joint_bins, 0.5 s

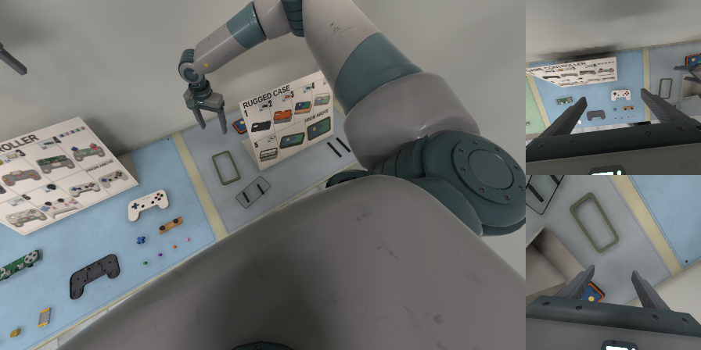R joints 96 22 -121 87 -81 61 108, 657 -125 121, 0 1 -100, 73 68 0, 88. L joints 101 34 -72 72 91 -115 40, 697 284 468, 0 0 -100, 0 -100 0, 128. Torso joints 795. Base. Head -32 63. Camera 111 -32 697, 38 -24 -89, -52 -85 0

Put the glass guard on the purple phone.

133 126 126 156 118 124 87 175 128 128 128 128 128 128 128 255 129 128 128 128 128 128
